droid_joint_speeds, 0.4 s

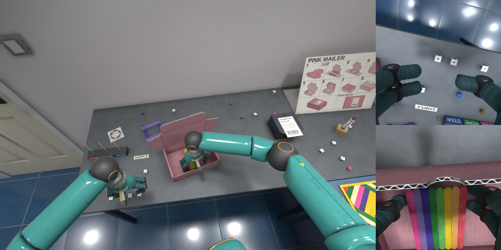R joints 78 28 -69 71 74 -84 -32, 522 -53 19, 0 0 -100, 2 100 0, 80, tips 0 -51 145, 12 46 146, -12 46 146. L joints 79 65 -65 103 89 -89 -39, 463 229 140, 0 0 -100, 8 100 0, 38, tips 0 28 130, 12 -27 130, -12 -27 131. Torso joints 479. Base. Camera 204 59 848, 54 -16 -83, -35 -93 -5

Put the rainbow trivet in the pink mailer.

[0.00, 0.00, 0.00, 0.00, 0.00, 0.00, 0.00, 0.23, 0.000, -0.001, 0.000, 0.000, 0.018, 0.000, 0.000, 0.013, 0.001, 0.00, 0.00, 0.00, 0.00, 0.00, 0.00, 0.00, 0.70, 0.000, 0.000, 0.000, 0.000, 0.000, 0.000, 0.000, 0.000, 0.000, 0.000, 0.000, 0.000, 0.000]
